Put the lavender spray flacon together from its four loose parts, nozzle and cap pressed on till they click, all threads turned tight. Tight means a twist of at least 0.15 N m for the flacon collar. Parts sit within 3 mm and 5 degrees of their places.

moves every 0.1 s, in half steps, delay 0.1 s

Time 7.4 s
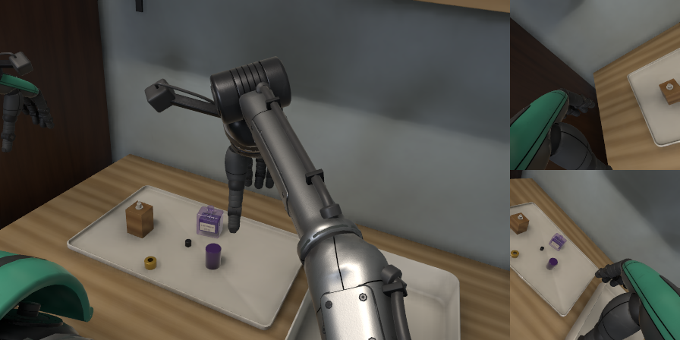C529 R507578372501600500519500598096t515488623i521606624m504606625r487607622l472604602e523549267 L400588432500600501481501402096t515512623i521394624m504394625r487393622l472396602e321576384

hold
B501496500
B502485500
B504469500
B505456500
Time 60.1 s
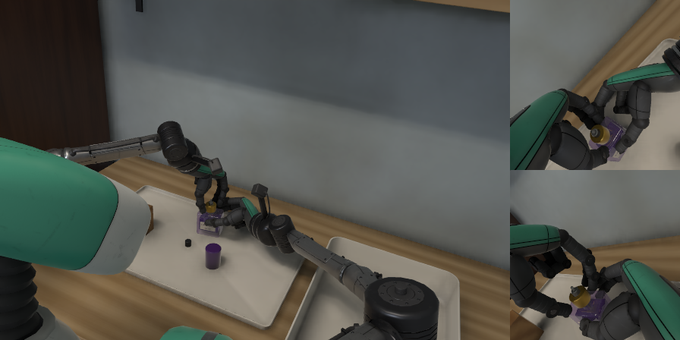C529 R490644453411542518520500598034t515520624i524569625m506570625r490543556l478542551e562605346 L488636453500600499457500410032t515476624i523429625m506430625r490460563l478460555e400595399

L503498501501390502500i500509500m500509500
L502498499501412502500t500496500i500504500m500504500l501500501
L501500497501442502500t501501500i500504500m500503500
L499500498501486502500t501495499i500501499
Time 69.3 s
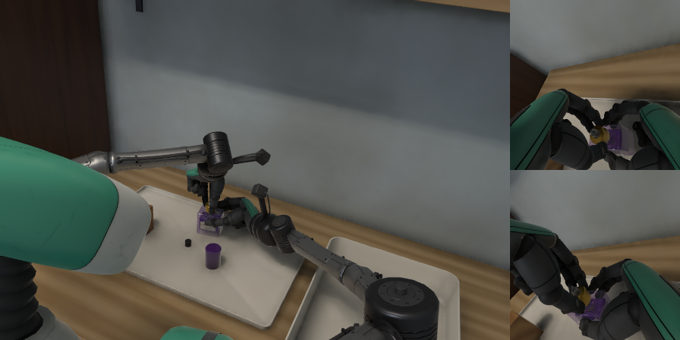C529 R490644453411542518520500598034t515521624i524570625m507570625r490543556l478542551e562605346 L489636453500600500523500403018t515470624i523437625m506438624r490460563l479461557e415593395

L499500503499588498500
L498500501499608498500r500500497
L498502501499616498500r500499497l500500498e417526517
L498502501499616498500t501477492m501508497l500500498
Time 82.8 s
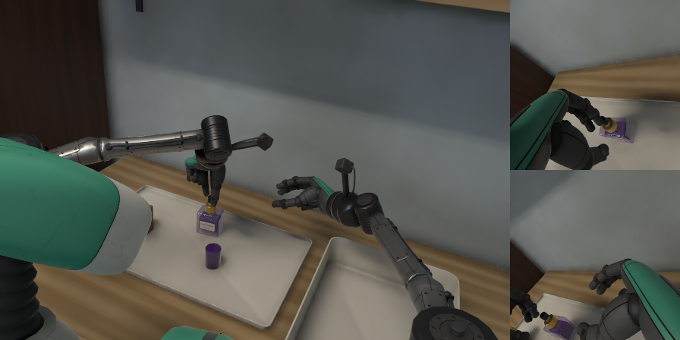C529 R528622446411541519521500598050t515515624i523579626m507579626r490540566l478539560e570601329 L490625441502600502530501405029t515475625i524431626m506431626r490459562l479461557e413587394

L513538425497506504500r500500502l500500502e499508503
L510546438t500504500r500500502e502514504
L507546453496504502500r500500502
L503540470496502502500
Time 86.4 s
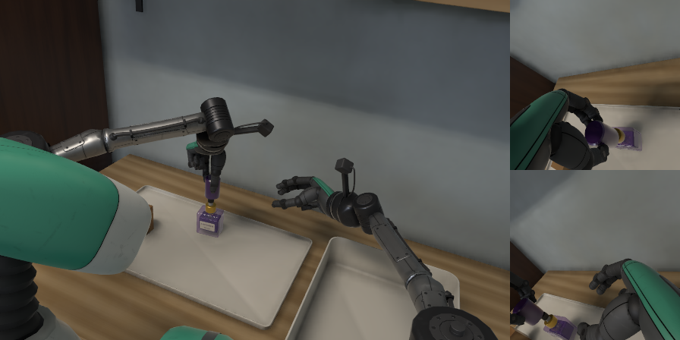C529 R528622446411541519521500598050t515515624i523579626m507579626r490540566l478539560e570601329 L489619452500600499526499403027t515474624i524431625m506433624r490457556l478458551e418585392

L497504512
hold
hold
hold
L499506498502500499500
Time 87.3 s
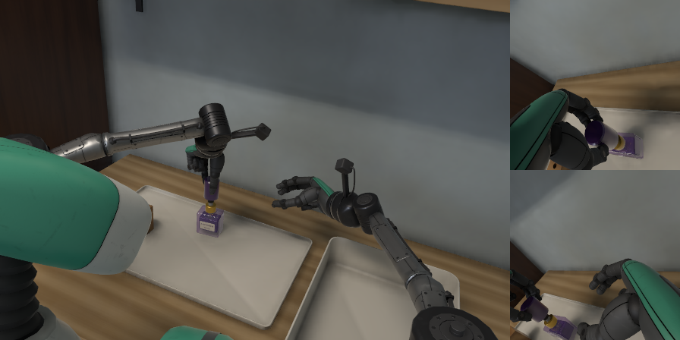C529 R528622446411541519521500598050t515515624i523579626m507579626r490540566l478539560e570601329 L488623453502600502526502403027t515474624i524432626m505433624r490457556l478458551e415587394

L500524500
L500524500
L499524498
L499520498t503482495i498511497
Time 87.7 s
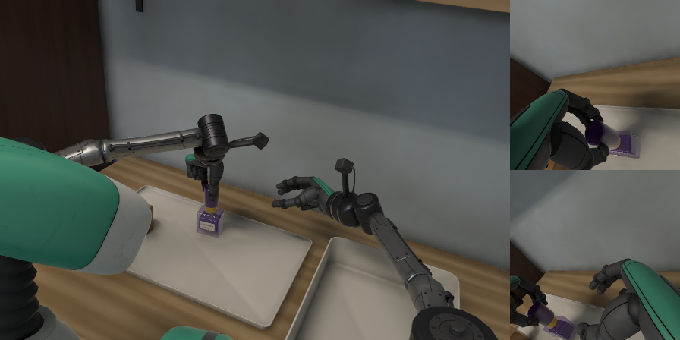C529 R528622446411541519521500598050t515515624i523579626m507579626r490540566l478539560e570601329 L488628453502600502526502403027t515474624i524432626m506433624r490457556l478458551e414590395

L500518500
L500516500e496500500
L500516500
L499514498
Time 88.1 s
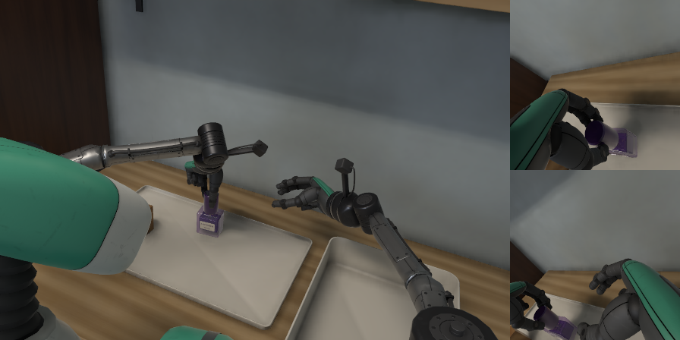C529 R528622446411541519521500598050t515515624i523579626m507579626r490540566l478539560e570601329 L488631453502600502526502403027t515474624i524432626m506433624r490457556l478458551e414590395

L500518500
L500518500
Lt502481495i498512497m500507498
L500510500t502480494i498513496
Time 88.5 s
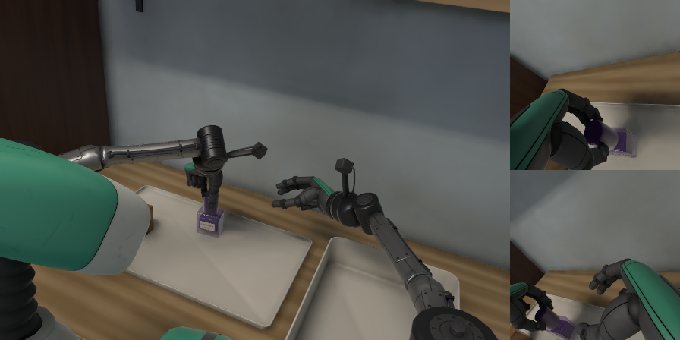C529 R528622446411541520521499598050t515515624i523579626m507579626r490540566l478539560e570601329 L488632453502600503526502403026t515474624i524432626m506433624r490457556l478458551e414591395

L500506500
L500500500
L500496500
L500494500
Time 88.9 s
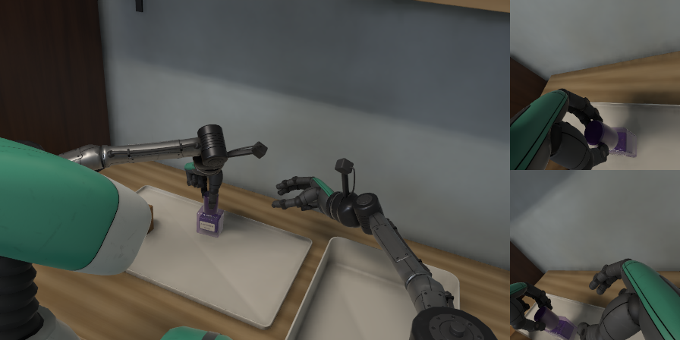C529 R528622446411541519521500598050t515515624i523579626m507579626r490540566l478539560e570601329 L488632453502600502526502403026t515474624i523432625m506433624r490457556l478458551e414591395

hold
hold
Li499512497
L500498500502502499500t501491498i499506499m500503499
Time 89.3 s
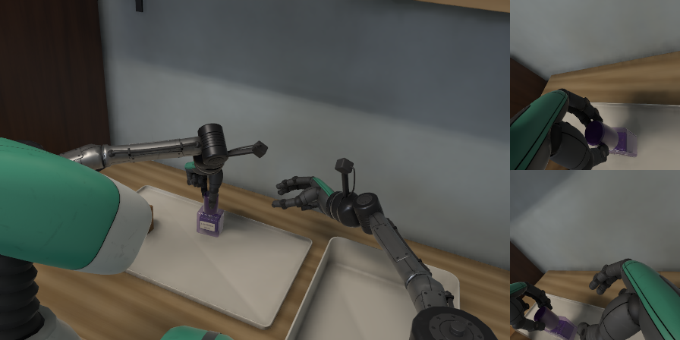C529 R528622447411541519521500598050t515515624i523579626m507579626r490540566l478539560e570601329 L488631453502600502526501403027t515474624i523432625m506433624r490457556l478458551e414590395

L500500500502504499500t500501500i499500500m500499500
L498500501500504500500i500499500
L497496499t500502500i500498500m500498500
L499474498t500502500i500498500m500498500
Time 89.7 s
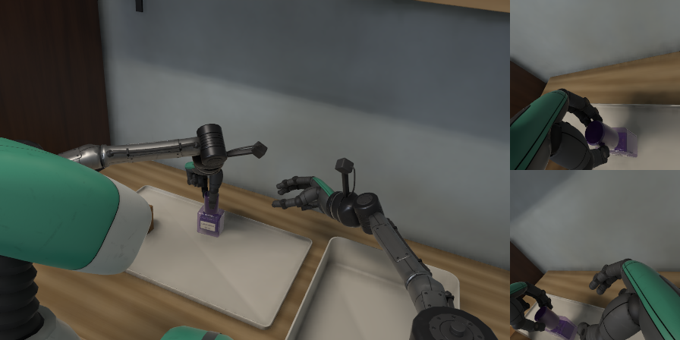C529 R528622446411541519521500598050t515515624i523579626m507579626r490540566l478539560e570601329 L488631453502600502524502403030t515476624i523430626m506432625r490457556l478458551e413590395

L499448498t499500500i500500499m500499500
L496432497t500505500i500495500m500494500r500501502l500501501
L490430493t500511500i500489500m500488500r500501504
L483434488t500516500i500484500m500483500l501502505
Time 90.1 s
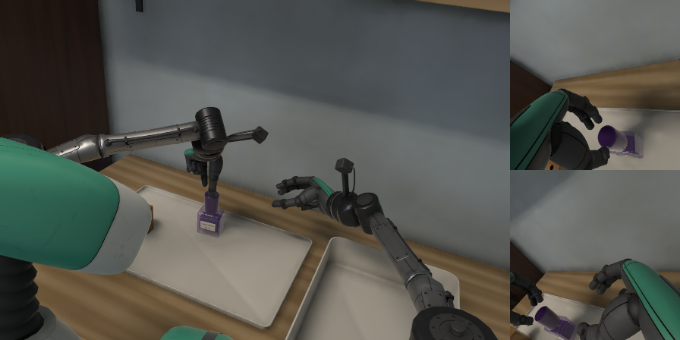C529 R528622446411541519521500598050t515515624i523579626m507579626r490540566l478539560e570601329 L488621452502600502524502403036t515479624i524427625m506428625r490458557l478459552e414587394

L474440483500498500500t500517500i500484500m501483501r500501506l501501504e479468497
L462452476e463468502
L456464472498498501500r500500503l501501503
L459486473m500498500r500500502
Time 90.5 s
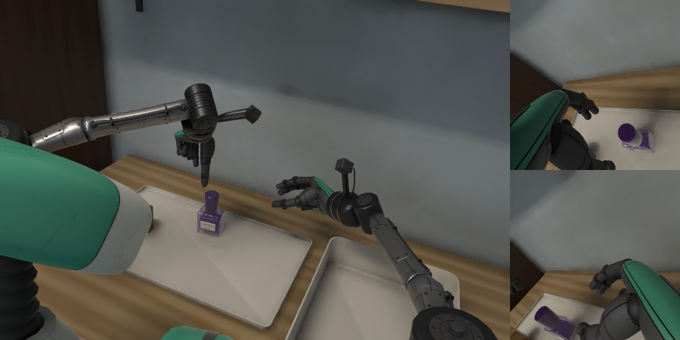C529 R528622446411541519521500598050t515515624i523579626m507579626r490540566l478539560e570601329 L481610448502600502525502403073t515497624i524409626m507409626r490459563l479461556e407580394

L469502477r500500502l500501502
L482508486l500500502
Lr500500502
Lr500501501
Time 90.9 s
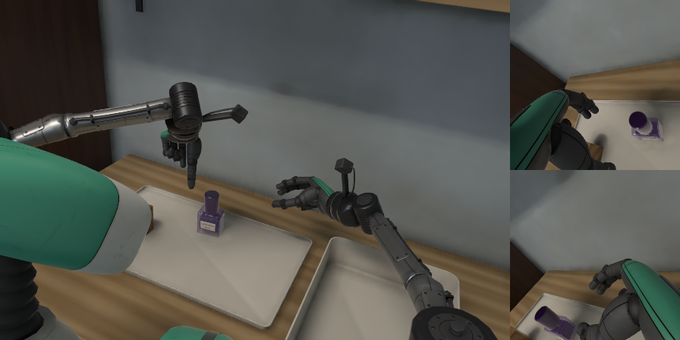C529 R528622447411541519521500598050t515515624i523579626m507579626r490540566l478539560e570601329 L476610445502600502525501403074t515498624i524409626m506408626r490459565l479461559e401580395

hold
hold
hold
hold
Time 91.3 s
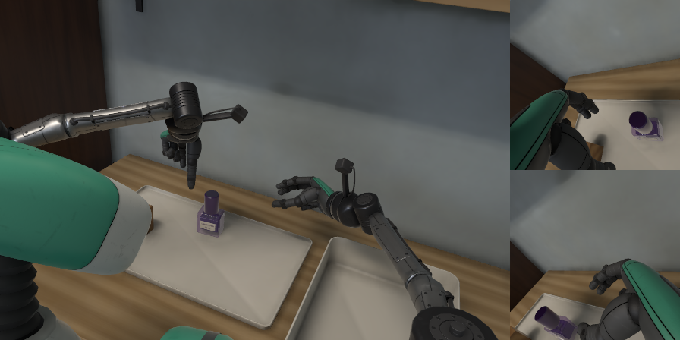C529 R528622447411541519521500598050t515515624i523579626m507579626r490540566l478539560e570601329 L476610445502600502525501403074t515498624i524409626m506408626r490460566l479461559e401580395

hold
hold
hold
hold
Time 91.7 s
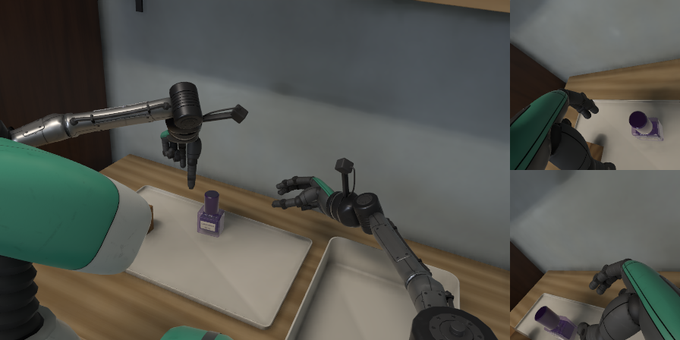C529 R528622446411541519521500598050t515515624i523579626m507579626r490540566l478539560e570601329 L476610445502600502525501403074t515498624i524409626m506408626r490460566l479461559e401580395

done
